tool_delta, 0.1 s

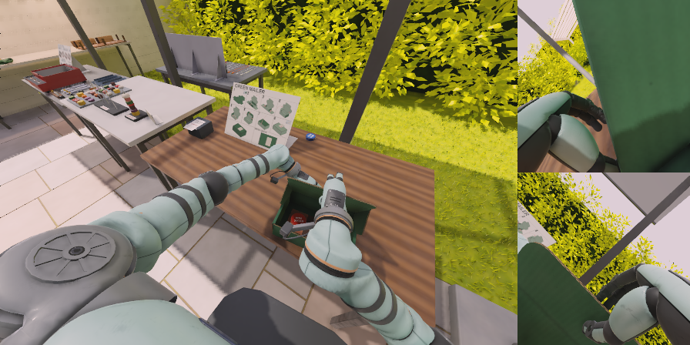R 164 350 267, 28 74 61, 30 -67 68, 25, tips 13 21 104, 18 58 105, 3 59 105. L 181 561 401, 25 95 -19, -85 31 43, 50, tips 12 -8 105, 18 -70 105, 3 -70 105. Base. Head 26 42. Camera 620, -3 72 69, 100 4 0

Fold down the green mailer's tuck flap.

R501500500500500500493t500503500i500496500m500496500 L500500500500500500501t500500500i500500500m500500500
